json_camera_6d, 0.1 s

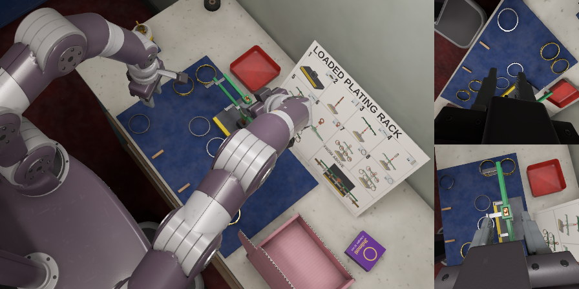R 93 -107 1249, -35 -18 92, 80 -57 19, 46. L -167 -125 1250, 0 34 94, 39 -87 31, 32. Base. Camera 1387, 1 -34 -94
{"right": {"position": [0.093, -0.107, 1.249], "rotation": [-0.491, -0.802, -0.340, 0.799, -0.570, 0.191], "gripper": 0.046}, "left": {"position": [-0.167, -0.125, 1.250], "rotation": [-0.922, -0.364, 0.132, 0.387, -0.868, 0.312], "gripper": 0.032}, "base": [0.000, 0.000, 0.000]}

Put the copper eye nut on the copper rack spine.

{"right": {"position": [0.110, -0.079, 1.219], "rotation": [-0.430, -0.840, -0.331, 0.852, -0.499, 0.159], "gripper": 0.071}, "left": {"position": [-0.167, -0.124, 1.250], "rotation": [-0.922, -0.364, 0.131, 0.387, -0.868, 0.311], "gripper": 0.032}, "base": [0.000, 0.000, 0.000]}
